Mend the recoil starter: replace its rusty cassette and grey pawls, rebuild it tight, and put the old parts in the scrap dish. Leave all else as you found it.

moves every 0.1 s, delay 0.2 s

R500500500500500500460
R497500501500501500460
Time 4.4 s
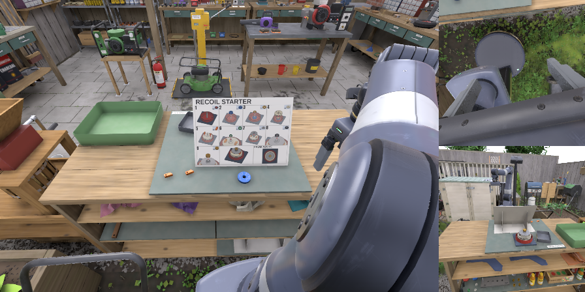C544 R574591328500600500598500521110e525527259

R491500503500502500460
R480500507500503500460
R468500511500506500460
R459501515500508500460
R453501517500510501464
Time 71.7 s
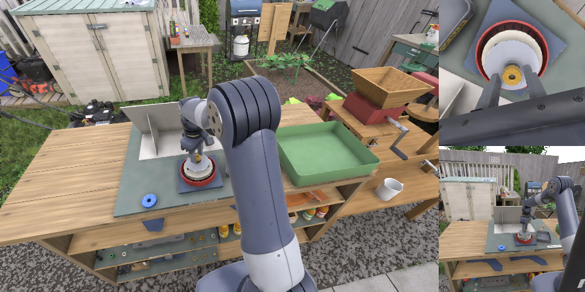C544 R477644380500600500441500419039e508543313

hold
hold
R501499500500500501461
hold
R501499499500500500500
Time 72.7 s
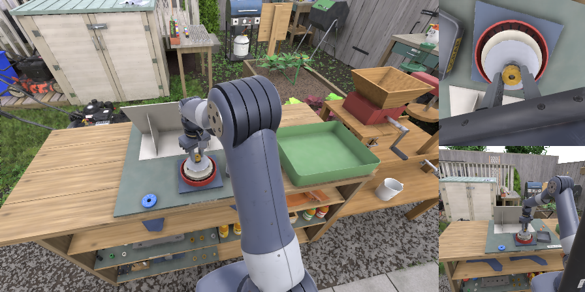C544 R477644380500600500429500429029e509543313

R502499500501444500500
R502499500501444500500
R502499500501444500500
R502499500501443500500
R501499500501444500500
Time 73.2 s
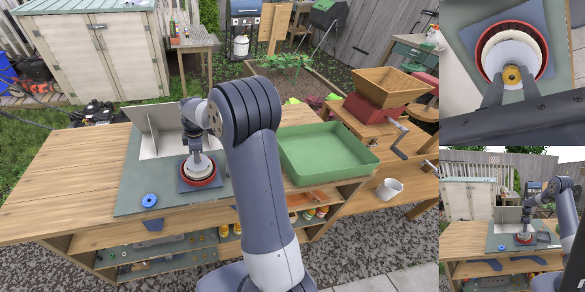C544 R477644380500600500524500403029e509543313

R501499500501445500500
R501499500501443500500
R501499500501443500500
R501499500501444500500
R501499500501445500500
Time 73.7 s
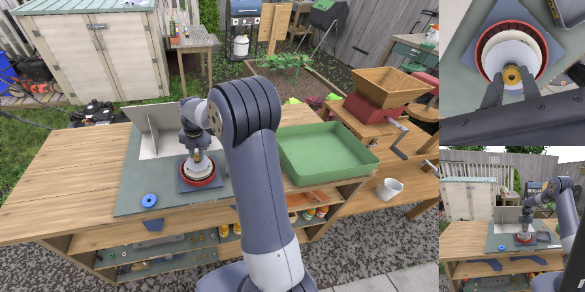C544 R477644380500600500596500473029e508543313

R501499500500444500500
R501499500500444500500
R501499500500444500500
R501499500500445500500
R501499500500445501500
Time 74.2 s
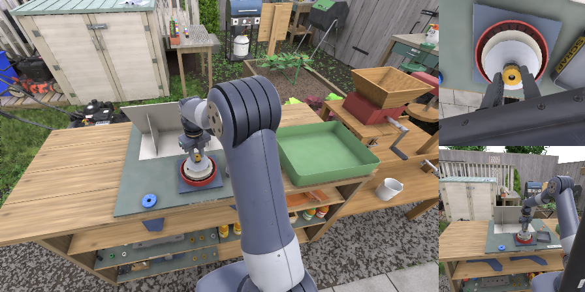C544 R478644380500600500572500570029e508543313

R501499500500444500500
R501499500500444500500
R501499500500444500500
R501499500500444500500
R501499500500444500500
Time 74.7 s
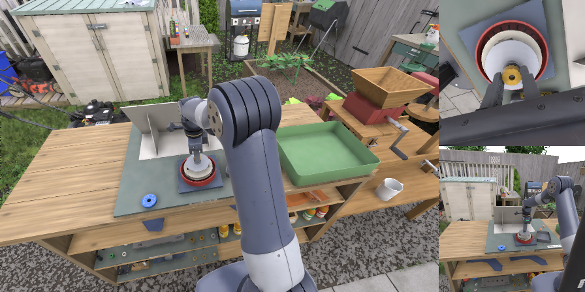C544 R478644380500600500477500597029e509543313

R501499499500445500500
R501499499500444500500
R501499499500444500500
R501499499500444500500
R501499499500457500500
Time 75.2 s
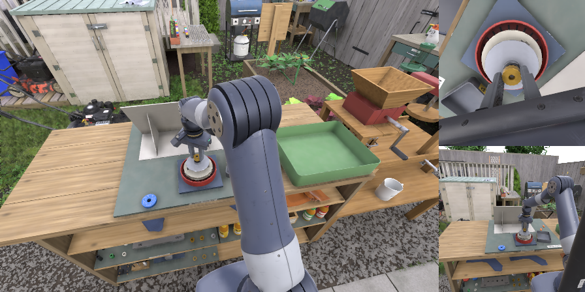C544 R478644380500600500404500528029e509543313

R501499499500479500500
R501499499500494500500
hold
hold
R501499499500500500510
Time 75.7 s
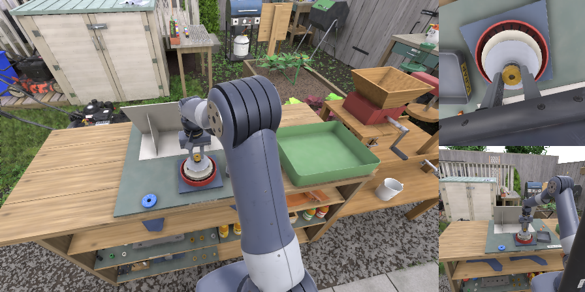C544 R477644380500600500402500479029e509543313

R501499499500500500509
hold
hold
R501499500500513500500
R501499500500535500500
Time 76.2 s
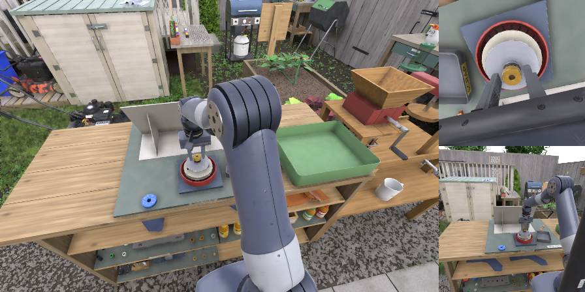C544 R477644380500600500402500479038e509543313

R501500499500550500500
R501500499500555500500
R501499499500556500500
R501499499500556500500
R501499499500556500500
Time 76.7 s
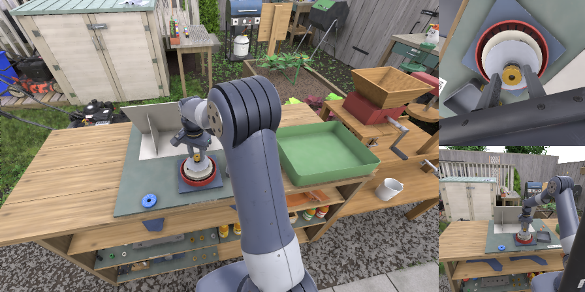C544 R478644380500600500414500551038e508543313

R501499500500556500500
R500499500500556500500
R500500499500555500500
R501499499500556500500
R501499499500556500500
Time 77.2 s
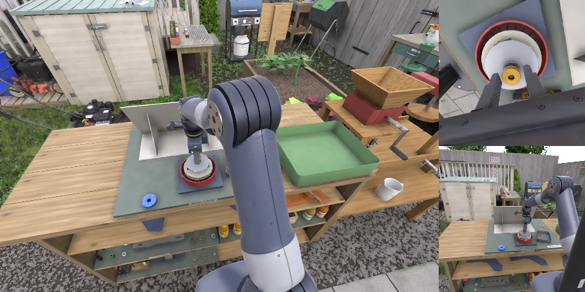C544 R477644380500600500501500600038e508543313

R501499500500556500500
R501500499500556500500
R501499499500556500500
R501499499500556500500
R501499500501556500500
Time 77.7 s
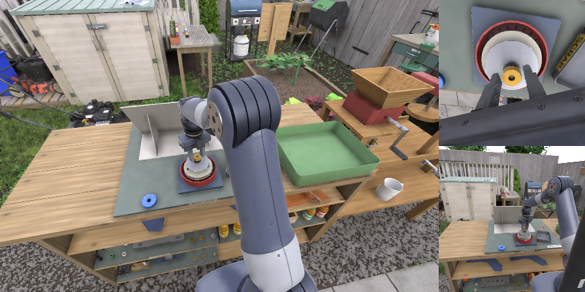C544 R478644380500600500587500550038e508543313

R501500500501556500500
R501499499500556501500
R501499499500556501500
R501499499500556500500
R500500499500556500500
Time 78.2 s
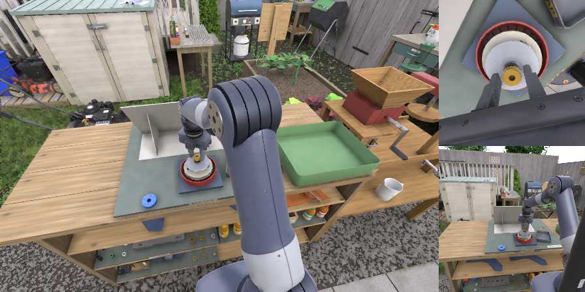C544 R478644380500600500587500450038e509543313

R500500499500556500500
R501499499500556500500
R501499500500557500500
R501499500500556501500
R501499499500556501500
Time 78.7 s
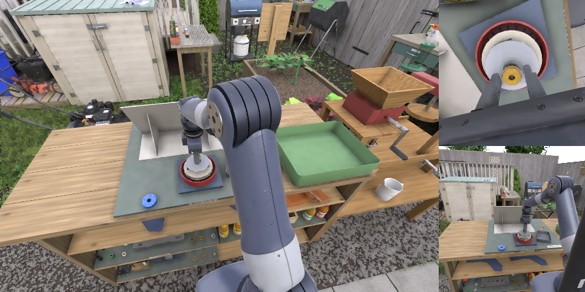C544 R477644380500600500500500400038e508543313

R501499499500556500500
R501500499500543500500
R501500499500521500500
hold
hold
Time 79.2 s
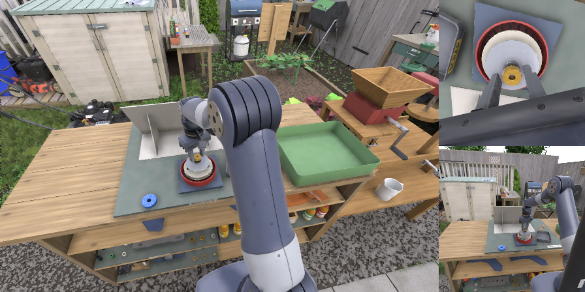C544 R478644380500600500421500438038e509543313

R500499500500500500462
hold
hold
hold
hold
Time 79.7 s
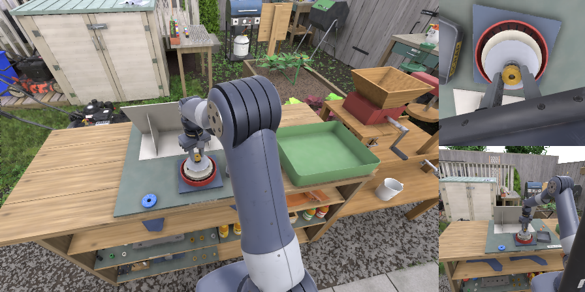C544 R477644380500600500420500440029e509543313

hold
R501499499500487500500
R501499499501465500500
R501499499501450500500
R502499499500446500500
R502499500500444500500
